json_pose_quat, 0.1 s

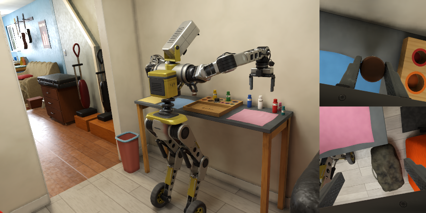R 207 -534 239, 0 0 -100, 0 -100 0, 110. L 472 169 95, 42 0 -91, -1 -100 0, 41. Base. Camera -1152 -1114 598, 65 70 -29, 71 -70 -9
{"right": {"position": [0.207, -0.534, 0.239], "rotation": [0.000, 1.000, 0.000, 0.000], "gripper": 0.110}, "left": {"position": [0.472, 0.169, 0.095], "rotation": [0.000, 0.976, -0.004, 0.216], "gripper": 0.041}, "base": [0.000, 0.000, 0.000]}

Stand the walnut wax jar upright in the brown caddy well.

{"left": {"position": [0.456, 0.124, 0.096], "rotation": [0.001, 0.976, -0.004, 0.216], "gripper": 0.037}}
